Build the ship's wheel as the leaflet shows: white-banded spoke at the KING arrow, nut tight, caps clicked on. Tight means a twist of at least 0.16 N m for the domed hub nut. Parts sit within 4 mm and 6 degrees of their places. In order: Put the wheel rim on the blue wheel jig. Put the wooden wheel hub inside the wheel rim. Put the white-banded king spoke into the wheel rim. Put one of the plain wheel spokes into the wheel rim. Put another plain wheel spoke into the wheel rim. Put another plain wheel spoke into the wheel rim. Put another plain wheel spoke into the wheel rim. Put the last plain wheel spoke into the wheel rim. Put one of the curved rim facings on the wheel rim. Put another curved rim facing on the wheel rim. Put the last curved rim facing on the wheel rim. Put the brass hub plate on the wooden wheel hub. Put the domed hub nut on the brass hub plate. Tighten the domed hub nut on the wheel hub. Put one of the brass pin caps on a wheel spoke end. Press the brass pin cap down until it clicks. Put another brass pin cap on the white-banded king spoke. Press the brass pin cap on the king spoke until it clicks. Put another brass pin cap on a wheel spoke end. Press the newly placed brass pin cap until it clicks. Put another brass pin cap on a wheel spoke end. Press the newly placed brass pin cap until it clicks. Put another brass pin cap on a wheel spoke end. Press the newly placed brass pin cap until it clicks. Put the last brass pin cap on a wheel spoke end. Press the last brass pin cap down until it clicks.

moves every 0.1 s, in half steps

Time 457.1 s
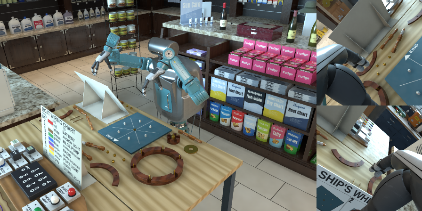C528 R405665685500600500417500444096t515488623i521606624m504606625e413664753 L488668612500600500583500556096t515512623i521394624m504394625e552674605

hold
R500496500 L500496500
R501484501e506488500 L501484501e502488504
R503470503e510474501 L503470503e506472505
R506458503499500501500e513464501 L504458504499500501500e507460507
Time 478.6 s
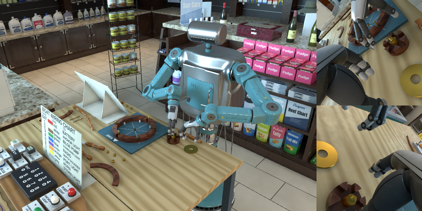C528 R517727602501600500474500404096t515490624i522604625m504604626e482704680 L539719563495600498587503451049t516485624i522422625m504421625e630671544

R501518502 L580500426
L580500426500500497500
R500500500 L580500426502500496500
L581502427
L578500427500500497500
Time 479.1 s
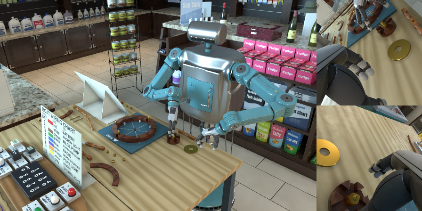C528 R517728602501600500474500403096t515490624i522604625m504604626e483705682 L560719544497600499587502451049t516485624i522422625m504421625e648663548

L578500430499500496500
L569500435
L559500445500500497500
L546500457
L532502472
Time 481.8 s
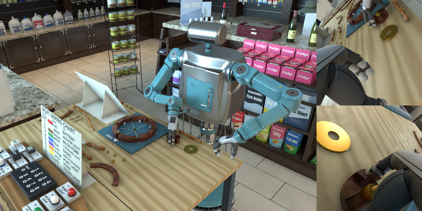C528 R517744602500600499474499403089t515496624i521599626m504599625e485708688 L577719528499600500587501451049t516485624i522422625m504421625e655657552

Rm500495500
Rm500495500
Rm500495500
Rm500495500
Rm500495500
Rt500505501i500499500m500499500
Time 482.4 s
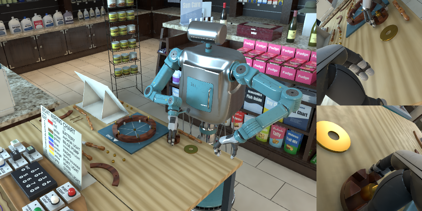C528 R517744602500600499474499403089t515493624i521602625m504591625e485708688 L577719528499600500587501451049t516485624i522422625m504421625e655657552

Rt500513502i499494502m500497500
Rt500521502i499490502m500494499
Rt500520502i500491502m500493499
Rt500517501i500491502m500490499
Rm500489499
hold
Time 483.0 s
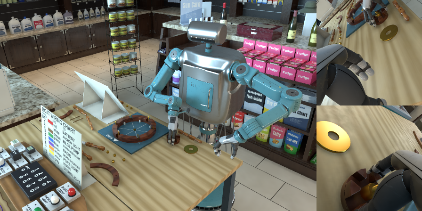C528 R517744602500600499474499403080t516499625i521597627m504591625e485708688 L577719528499600500587501451049t516485624i522422625m504421625e655657552

R498496501
R498478501
R500452500
R497422500
R486404505e473470470
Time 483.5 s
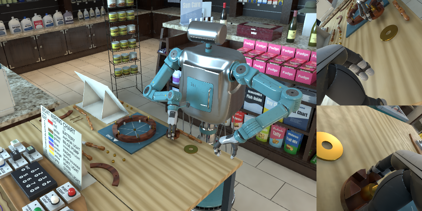C528 R516735602500600499474499403080t515499625i521596627m504590625e483707685 L577719528499600500587501451049t516485624i522422625m504421625e655657552

R463410517
R438428527
R416458538
R405482543
R401494544
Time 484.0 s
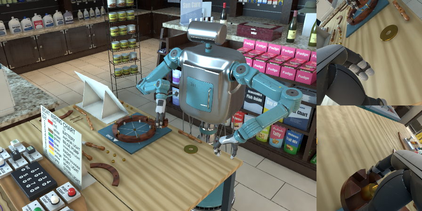C528 R499719610500600499474499403080t515499625i521596627m504590625e472697694 L577719528499600500587501451049t516485624i522422625m504421625e655657552

R399498545
R399500545501502502500
R399500545t499518501i500493501m501491499
R399500545
R402506546500502500500
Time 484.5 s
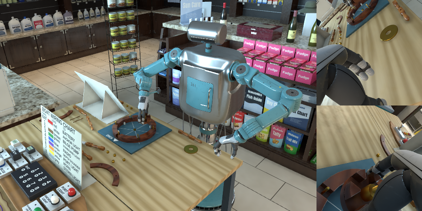C528 R473719622500600500473500404080t514498625i521596627m504589625e466686716 L577719528499600500587501451049t516485624i522422625m504421625e655657552

R409524541
R421544534
R450564523
R477570512
R495558503
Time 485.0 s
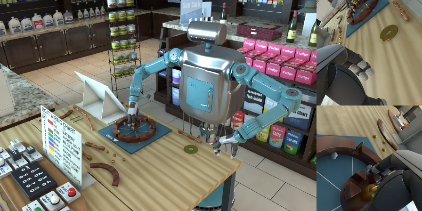C528 R456733630500600500473500404080t514498625i522596627m504589625e467683725 L577719528499600500587501451049t516485624i522422625m504421625e655657552

R500538500
R502518499t502519502i499494501m500493500
hold
hold
hold
R500500500500502500500
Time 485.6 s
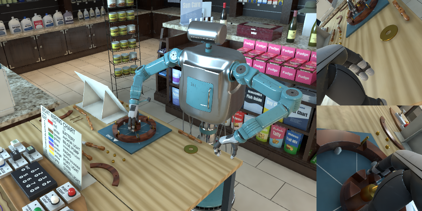C528 R456737630500600500473500404080t515497625i521596627m504589626e468685725 L577719528499600500587501451049t516485624i522422625m504421625e655657552

R500502497497504500500e498498501
R501506494496504498500
R499508496
R502510499500502500500
R500508500
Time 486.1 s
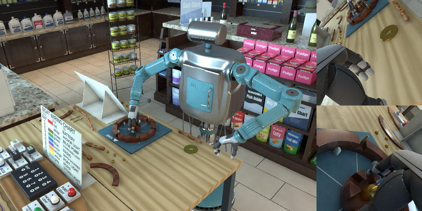C528 R456739629500600498470498405080t515497625i521596627m504589626e468686725 L577719528499600500587501451049t516485624i522422625m504421625e655658552

R500508500
R500508500
R500506500
hold
R500500500
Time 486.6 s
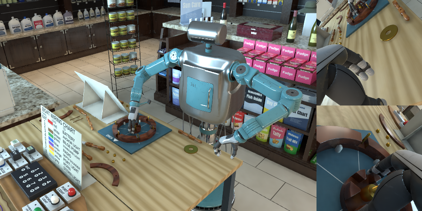C528 R456741629500600498470498405080t515497625i521596627m504589626e469686725 L577719528499600500587501451049t516485624i522422625m504421625e655658552

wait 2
R500500500t501514502i500496501m500495500
Rt500504501i500499500m500499500
Rt500499500i500501500m500501500
Rt500499500i500501500m500501500
Rt500499500i500501500m500502500
Rt500499500i500501500m500503500
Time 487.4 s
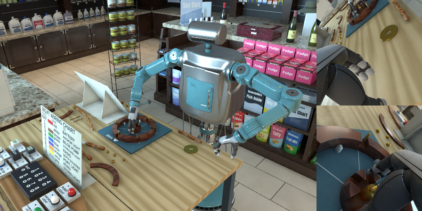C528 R456741629500600498470498405086t515493624i521597627m504591626e469686725 L577719528499600500587501451049t516485624i522422625m504421625e655658552

Rt500496499i500503499m500507499
Rt500496499i500506498m500512499
Rt500496499i500506498
Rt500499500i500505499
Ri500503499
